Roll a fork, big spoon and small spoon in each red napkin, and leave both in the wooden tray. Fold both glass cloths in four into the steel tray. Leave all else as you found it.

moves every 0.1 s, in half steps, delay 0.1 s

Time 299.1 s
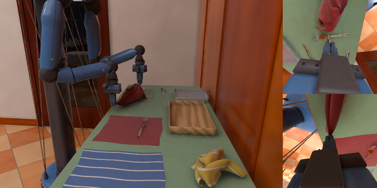C516 R459600538500600501599500487002e389542499 L498584615500600500411500546006e421545616

L505496510
L506496513
L508496513
L510496514
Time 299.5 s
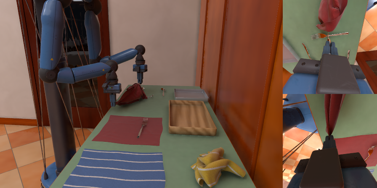C516 R459600538500600501599500487002e389542499 L498584617499600499411500546006e421545616

L510494514
L509494516
L508496513
L506498508
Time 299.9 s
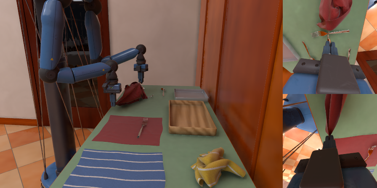C516 R459600538500600501599500487002e389542499 L500583620499600499411500546006e423545616

hold
L501498503
hold
hold
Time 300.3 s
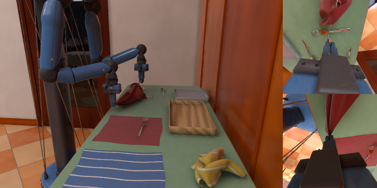C516 R459600538500600500599500487002e389542499 L501583621500600500411500546006e424545616

hold
hold
hold
hold
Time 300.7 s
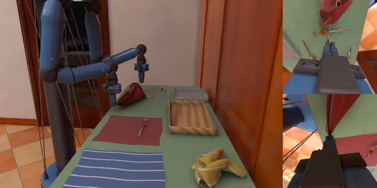C516 R459600538500600500599500487002e389542499 L501583621500600500411500546006e424545616

hold
L501498504
L504498508
L507498511
L507498515
L509496518
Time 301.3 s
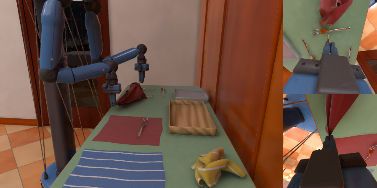C516 R459600538500600501599500487002e389542499 L502583623500600500411500546006e425545616

L512496519
L512496519
L510498520
L512498521
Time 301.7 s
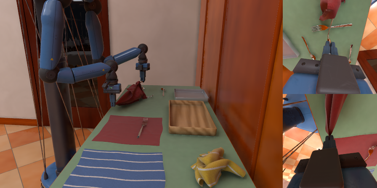C516 R459600538500600501599500487002e389542499 L503583626500600499411500546006e427545616

L512496521
L512494521
L512496521
L512496521
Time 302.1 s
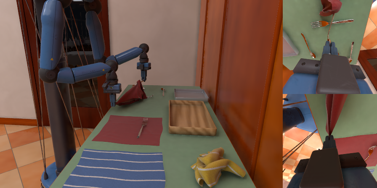C516 R459600538500600501599500487002e389542499 L506582631500600499411500546006e431544617

L510496518
L509498516
L507498515
L506496513
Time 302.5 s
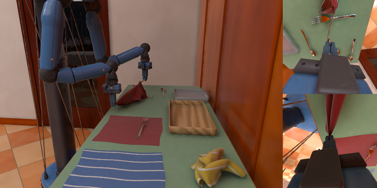C516 R459600538500600501599500487002e389542499 L508582634500600499411500546006e433544618

L506498508
hold
hold
hold
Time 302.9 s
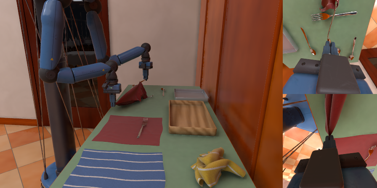C516 R459600538500600500599500487002e389542499 L509582636500600500411500546006e434544619

hold
L499498502
hold
hold
